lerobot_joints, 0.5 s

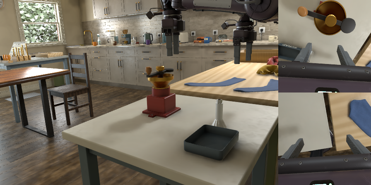R joints -4 -7 -1 107 -31 -104 30, 416 -153 996, 0 0 -100, 0 -100 0, 110. L joints 27 -7 -5 77 -16 -105 41, 574 126 1052, -1 0 -100, 31 -95 0, 65. Torso joints 945. Base. Camera 21 873 1127, 69 -68 -24, -71 -70 -6
{"right_j1.pos": -4.4, "right_j2.pos": -7.1, "right_j3.pos": -1.0, "right_j4.pos": 106.6, "right_j5.pos": -30.8, "right_j6.pos": -104.1, "right_j7.pos": 30.5, "right_grip.pos": 100, "left_j1.pos": 27.5, "left_j2.pos": -7.0, "left_j3.pos": -4.8, "left_j4.pos": 76.6, "left_j5.pos": -15.6, "left_j6.pos": -105.3, "left_j7.pos": 40.6, "left_grip.pos": 59, "t1.pos": 945.0, "forward.pos": 0.0, "left.pos": 0.0, "turn_left.pos": 0.0}

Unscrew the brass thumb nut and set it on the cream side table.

{"right_j1.pos": -4.6, "right_j2.pos": -7.2, "right_j3.pos": -1.0, "right_j4.pos": 106.9, "right_j5.pos": -30.8, "right_j6.pos": -104.2, "right_j7.pos": 30.5, "right_grip.pos": 100, "left_j1.pos": 39.2, "left_j2.pos": -5.8, "left_j3.pos": -4.2, "left_j4.pos": 59.6, "left_j5.pos": -13.2, "left_j6.pos": -99.1, "left_j7.pos": 40.0, "left_grip.pos": 59, "t1.pos": 945.0, "forward.pos": 0.0, "left.pos": -0.2, "turn_left.pos": 0.0}
